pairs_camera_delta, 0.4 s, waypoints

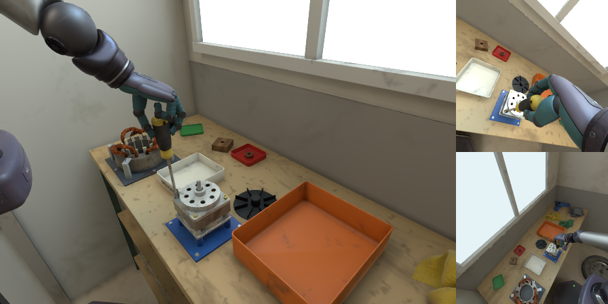R -144 -49 560, 4 86 51, 89 -27 38, 25, tips 14 24 124, 24 63 125, 6 66 125, -10 43 56, -22 42 51. Base. Camera 1360, -5 -86 -51

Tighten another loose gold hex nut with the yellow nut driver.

position x=+0 y=-1 z=+1 rotation rx=+1.1 ry=+15.6 rz=+8.5 grip=-15 thumb thumb_x=+4 thumb_y=+29 thumb_z=-10 index index_x=-2 index_y=-13 index_z=-4 middle middle_x=-1 middle_y=-15 middle_z=-6 ring ring_x=-1 ring_y=-1 ring_z=+0 little little_x=+1 little_y=-1 little_z=+0
